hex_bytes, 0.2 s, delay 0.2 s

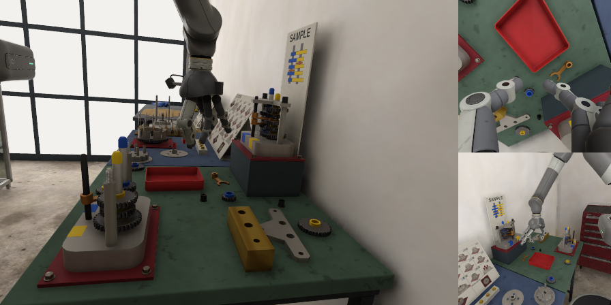R -72 150 724, 1 100 3, 44 -3 89, 34, tips 0 -33 175, 30 123 158, 0 24 177, -30 121 160. Base. Camera 300, 2 25 97, 100 -8 0

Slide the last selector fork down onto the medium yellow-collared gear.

7C49B38C07F280F62EBDC800800800800800800800800800800800800800800800
